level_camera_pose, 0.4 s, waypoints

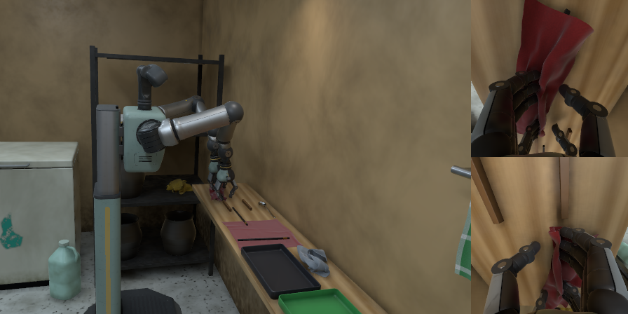R -8 669 1971, 7 100 6, -96 8 -27, 30, tips 0 -24 145, 23 25 146, 0 23 146, -23 23 146. L -47 661 2098, 18 98 0, 95 -17 27, 32, tips 0 25 145, 23 -24 147, 0 -25 146, -23 -24 146. Base. Camera 691, 1 23 97, 100 -6 0
R498667743507600506404508473030t500500500i500500500m500500500r500500500 L488665774518598500595483527032t500500500i500500500m500500500r500500500 B500500500

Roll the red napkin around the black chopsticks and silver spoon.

R499663743505600505404506473041t500494500i500504500m500506500r500506500 L488662775514599500595487527051t500507500i500494500m500489501r500480502
